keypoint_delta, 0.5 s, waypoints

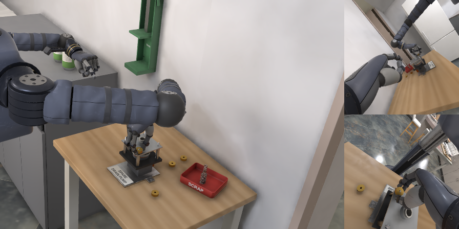R -10 827 1184, 0 100 0, -81 0 -58, 17, tips 15 31 124, 23 64 125, 6 63 125, -9 40 61, -21 40 55. L -231 758 1514, 43 77 -47, -52 64 57, 0, tips 32 -78 95, 29 -109 121, 6 -40 64, -10 -38 59, -22 -37 55. Camera 958, 6 50 86, 99 -12 0

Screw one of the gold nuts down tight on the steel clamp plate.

R500499499491501469510501532t502518494i499490497m500491496r499500496l500501496 L500501501501498498501498498t500499499i500499501m500501500r500500500l500500500
